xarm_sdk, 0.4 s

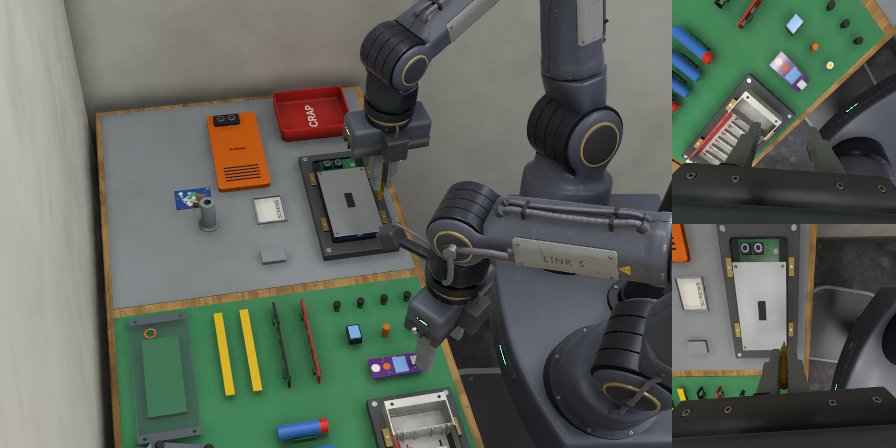R 358 -118 109, 0 0 -100, -97 -23 0, 7. L 311 178 121, 0 0 -100, -68 -73 0, 54. Base. Camera 512 827 1069, -7 -67 -74, -100 5 4
right.set_servo_cartesian([357.9, -118.1, 108.8, 179.7, -0.1, -76.6])
right.set_gripper_position(55)
left.set_servo_cartesian([311.3, 178.2, 120.9, 179.9, 0.1, -42.9])
left.set_gripper_position(414)
base.move(0.0, 0.0, 0.0)

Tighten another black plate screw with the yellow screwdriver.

right.set_servo_cartesian([363.7, -139.2, 108.8, 179.7, 0.1, -24.1])
right.set_gripper_position(35)
left.set_servo_cartesian([311.4, 178.4, 120.6, 179.9, 0.1, -42.9])
